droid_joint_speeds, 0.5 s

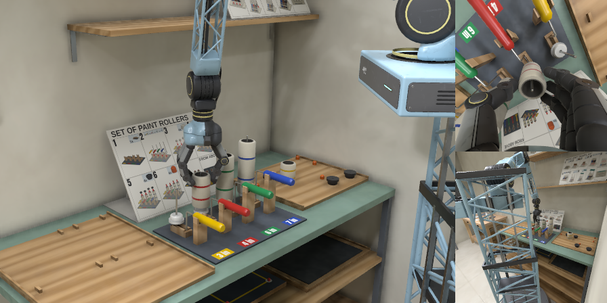R joints 20 61 -11 108 45 15 -78, 576 -297 155, 1 0 -100, 99 14 1, 51, tips 0 -36 176, 30 32 178, 0 38 178, -30 32 178. Torso joints 887. Base. Camera 507 1262 750, 0 -95 -32, -100 0 1

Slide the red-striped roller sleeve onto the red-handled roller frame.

[0.02, 0.04, 0.02, -0.03, 0.00, -0.02, 0.00, 0.76, 0.000, 0.000, 0.000, 0.000, 0.000, 0.000, 0.000, 0.000, 0.000, 0.000, 0.000, 0.000, 0.000, 0.000, 0.000, 0.000]
